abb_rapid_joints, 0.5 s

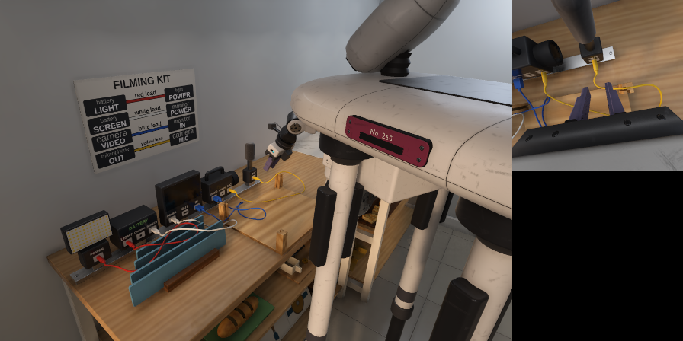R joints 76 103 -79 132 90 -65 36, 678 -2 126, 44 20 -88, 42 -91 0, 28. Torso joints 549. Base. Camera -280 520 606, 82 -40 -42, -43 -90 1
MoveAbsJ [76.2,103.1,-79.1,132.4,90.2,-65.1,36.2], vmax, fine, tool0;
g_MoveTo 28.2;
Set_torso [549.1];
Set_base [0.0,0.0,0.0];

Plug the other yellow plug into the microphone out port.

MoveAbsJ [83.8,103.2,-71.0,136.6,97.6,-68.5,33.0], vmax, fine, tool0;
Set_base [-0.1,0.0,0.0];
